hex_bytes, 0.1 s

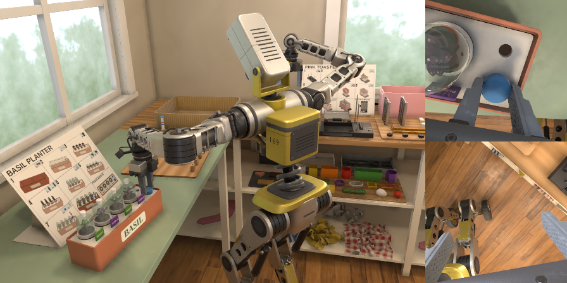R 336 466 1723, 0 100 0, 81 0 58, 110. L -269 660 1171, 0 100 0, 42 0 91, 33. Base. Camera 1583, -2 39 92, 100 6 0

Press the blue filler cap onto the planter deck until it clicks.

8008008008008008000008008008008008008009A8800800800
